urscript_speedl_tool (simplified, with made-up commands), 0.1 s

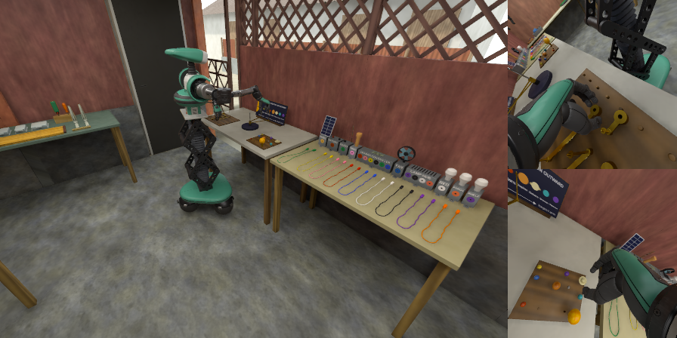R 81 587 1850, 0 100 0, 91 0 42, 20, tips 15 22 125, 15 72 125, 6 43 74, -10 40 66, -21 39 60. L -416 831 2407, -2 100 -6, -35 5 94, 28, tips 15 -25 124, 24 -68 125, 6 -69 125, -10 -41 66, -22 -39 60. Base. Camera 1659, -1 53 85, 100 1 0

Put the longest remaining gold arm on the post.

right: speedl(in_tool([0.000, 0.000, 0.000, 0.00, 0.00, 0.00]), a=5)
right: rq_move(202)
right: set_thumb([0.000, 0.000, 0.000])
right: set_index([0.000, 0.000, 0.000])
right: set_middle([0.000, 0.000, 0.000])
right: set_ring([0.000, 0.000, 0.000])
right: set_little([0.000, 0.000, 0.000])
left: speedl(in_tool([0.000, 0.000, 0.000, 0.00, 0.00, 0.00]), a=5)
left: rq_move(181)
left: set_thumb([0.000, 0.000, 0.000])
left: set_index([0.000, 0.000, 0.000])
left: set_middle([0.000, 0.000, 0.000])
left: set_ring([0.000, 0.000, 0.000])
left: set_little([0.000, 0.000, 0.000])
set_base([0.000, 0.000, 0.00])
